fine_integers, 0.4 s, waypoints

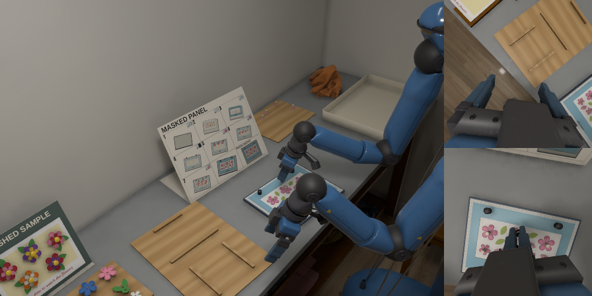R 517 -167 66, 29 -11 -95, -33 -95 1, 9. L 547 263 182, 42 2 -91, 5 -100 0, 94. Base. Camera 536 1093 1107, 13 -80 -59, -99 -12 -4
51687,-16705,6628,30063,-5016,4679,870,54652,26261,18233,-30607,-722,-6769,9400,0,0,0

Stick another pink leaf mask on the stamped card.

51231,-10653,6182,30178,-4938,4662,0,54651,26265,18233,-30615,-720,-6776,9400,4,-8,3
